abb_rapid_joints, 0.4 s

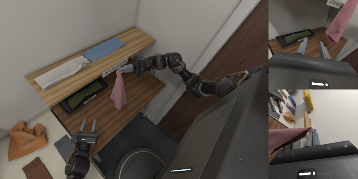R joints 15 31 -6 116 -53 2 -31, 520 -142 401, 47 88 -5, 17 -3 98, 2. L joints 31 43 -87 103 24 -5 42, 493 99 192, 65 -73 -21, -74 -67 0, 40. Torso joints 911. Camera 224 172 868, 30 -49 -82, -73 -67 13
T_ROB_R: MoveAbsJ [15.3,30.7,-5.8,116.4,-53.2,2.1,-31.0], vmax, fine, tool0;
T_ROB_R: g_MoveTo 1.8;
T_ROB_L: MoveAbsJ [31.1,43.0,-87.0,103.2,24.1,-5.1,42.4], vmax, fine, tool0;
T_ROB_L: g_MoveTo 39.7;
Set_torso [910.7];

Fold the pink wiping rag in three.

T_ROB_R: g_MoveTo 0.3;
